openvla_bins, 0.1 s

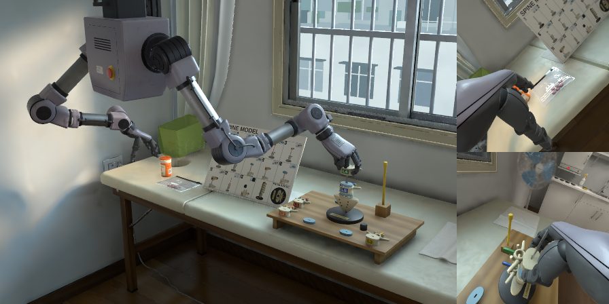R 409 56 1883, 21 84 50, 74 20 -64, 42, tips 14 18 125, 23 75 126, 5 74 125, -12 43 55, -28 40 51. L -359 21 2335, 1 95 30, -79 19 -57, 96, tips 15 12 123, 26 -105 124, 5 -106 125, -16 -106 122, -40 -102 103. Base. Camera 866, -1 -95 -30

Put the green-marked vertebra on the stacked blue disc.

129 134 130 128 128 128 72 128 128 128 128 128 128 128 128 128 128 128 128 128 128 128 128 128 128 128 128 128 255 128 128 128 128 128 128 128 128 128 128 128 128 128 128 128 128 128 128
